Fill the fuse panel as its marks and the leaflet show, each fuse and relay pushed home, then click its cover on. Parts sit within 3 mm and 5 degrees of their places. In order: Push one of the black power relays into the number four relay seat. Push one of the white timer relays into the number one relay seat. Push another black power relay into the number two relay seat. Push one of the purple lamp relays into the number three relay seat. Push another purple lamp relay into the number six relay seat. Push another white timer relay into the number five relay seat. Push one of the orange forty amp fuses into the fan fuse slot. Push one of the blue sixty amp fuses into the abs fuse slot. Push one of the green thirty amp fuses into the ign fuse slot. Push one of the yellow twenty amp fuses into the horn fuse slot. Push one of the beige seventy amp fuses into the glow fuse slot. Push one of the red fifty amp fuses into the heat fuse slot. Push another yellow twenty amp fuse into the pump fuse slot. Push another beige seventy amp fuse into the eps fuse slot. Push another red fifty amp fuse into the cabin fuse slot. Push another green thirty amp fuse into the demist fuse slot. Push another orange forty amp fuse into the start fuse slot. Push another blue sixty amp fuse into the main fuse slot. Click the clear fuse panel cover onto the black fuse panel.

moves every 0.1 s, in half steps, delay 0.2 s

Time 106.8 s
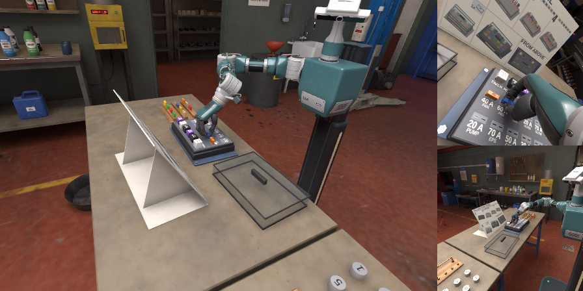C532 R490622465501600499409501459003t515536623i521553625m508554624r490543556l478541551e511572559

hold
hold
R502506502t502515495i501492497m498493497
R502502502t500501500i501500500m500499500
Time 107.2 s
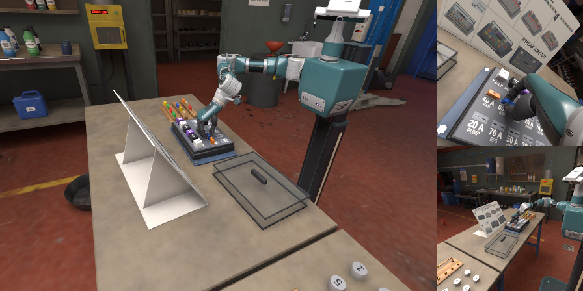C532 R490622465501600499409501459003t514536623i520553625m508554624r490543556l478541551e511572559

R502500500t500499500i499501500m500501500
Rt500499500i499502500m501502500
Rt500499500i499502500m500502500
R502498500t500498500i499503500m501503500
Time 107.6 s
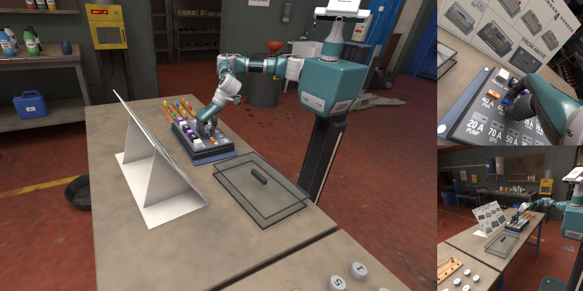C532 R489622465502600500409502459007t514533624i521554626m508555625r490543556l478541551e511572559

R502486500t500492500i500511500m500510500r500498503l500499501
R500470502t501490500i502513500m501512500r500497504l500498505
R492456515t501494500m499509501r500498506
R480452531t500499500r500499505
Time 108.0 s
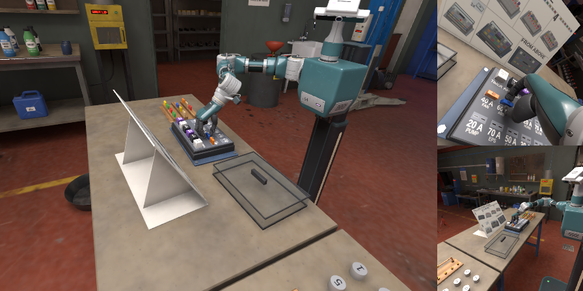C532 R489619465502600500409502459023t514526624i521564625m509565625r490541559l478540553e511571559

R463466554t500501500i502502500m498501500r500500504l501500502e514482553
R450484574500498500500e520490568
R445496583r500500502l500500502e525500575
R444500585500498502500r500500502l500500502e526506569
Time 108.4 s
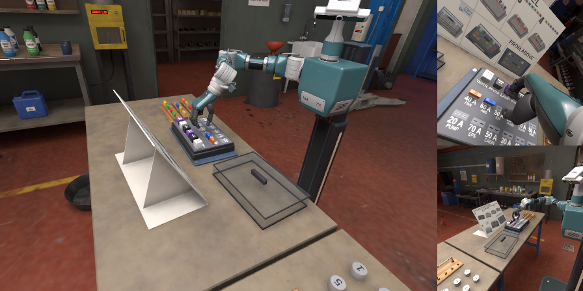C532 R482612476502600500409502458029t515525624i524569625m507569625r490540564l479539557e514567570

R443502583e529506562
R445502583e528502557
R443502583e528500551
R443502583500498502500l500500501
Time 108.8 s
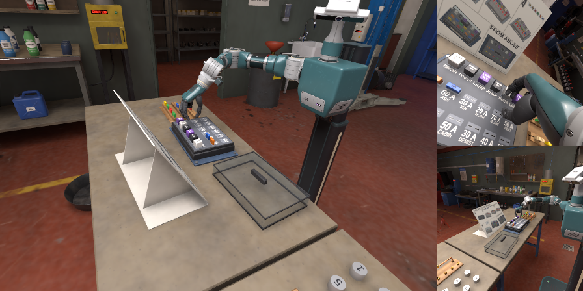C532 R469612495501600500409501458029t515525624i524569625m507569625r490540566l478539559e520568584

R443502583
R443502583
R443504583500498500500
R447508580500498502500
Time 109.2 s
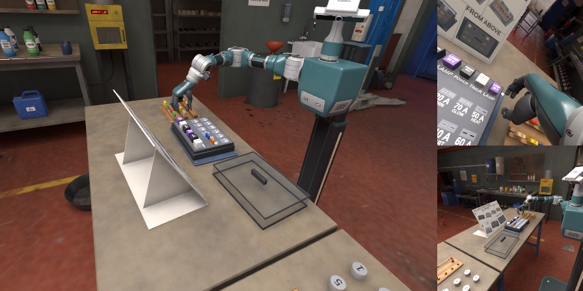C532 R456613514501600500410501457029t515525624i524569625m507569625r490540566l478539560e526568592

R453516569
R463526554
R480532531
R494528513
